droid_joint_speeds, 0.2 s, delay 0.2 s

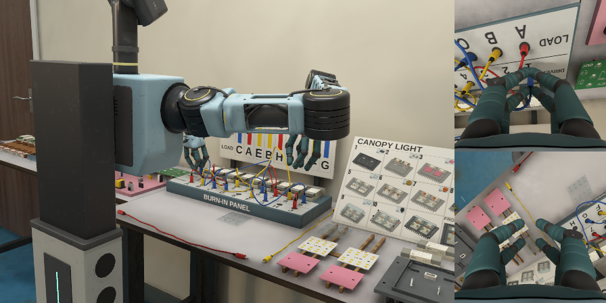R joints 120 84 -110 116 108 -102 -21, 357 -348 233, -17 12 -98, 58 82 0, 16, tips 19 -16 131, 19 16 131, -19 17 131, -19 -16 131. L joints 91 40 -104 95 81 -69 -44, 540 158 102, 20 -4 -98, 18 98 -1, 0, tips 19 3 130, 19 -6 132, -19 -7 131, -19 8 132. Torso joints 700. Base. Camera -661 -820 504, 80 56 -22, 58 -81 3

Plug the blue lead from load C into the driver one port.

[0.00, 0.00, 0.00, 0.00, 0.00, 0.00, 0.00, 0.86, 0.000, 0.000, 0.000, 0.000, 0.000, 0.000, 0.000, 0.000, 0.000, 0.000, 0.000, 0.000, -0.03, -0.02, 0.00, -0.04, -0.01, 0.02, -0.01, 1.00, 0.000, 0.000, 0.000, 0.000, 0.000, 0.000, 0.000, 0.000, 0.000, 0.000, 0.000, 0.000, 0.000, 0.000, 0.000, 0.00]
